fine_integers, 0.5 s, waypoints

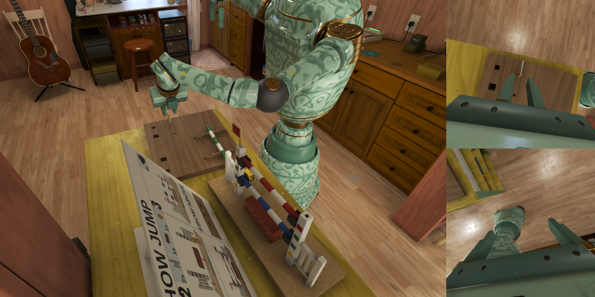R 337 -237 286, 0 0 -100, 0 -100 0, 110. L 619 90 91, 4 -45 -89, -100 -9 0, 26. Base. Camera 675 860 559, -24 -72 -65, -95 32 -1
33663,-23693,28628,-31415,-5,12,11000,61889,9009,9133,20613,-18760,4864,2574,0,0,0

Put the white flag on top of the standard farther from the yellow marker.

33669,-23688,28631,-31415,-7,4,11000,62079,7281,5686,20792,-18592,4900,2574,-8,-9,0
